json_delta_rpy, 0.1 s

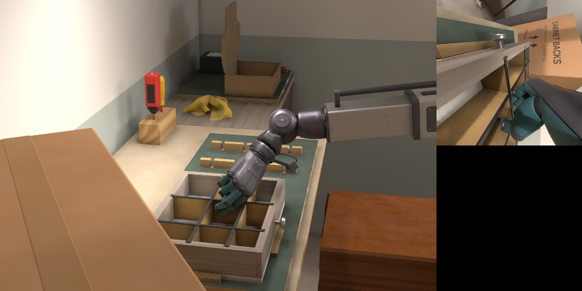R 807 -214 80, 59 -37 -72, 45 89 -8, 21, tips 13 30 122, 21 67 123, 4 65 123, -9 31 79, -18 32 71. Base. Camera 1246 1094 745, -29 -89 -35, -95 31 -1

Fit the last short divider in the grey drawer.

{"arm": {"position": {"x": -1.3, "y": 0.3, "z": 18.1}, "grip": 0.22}}
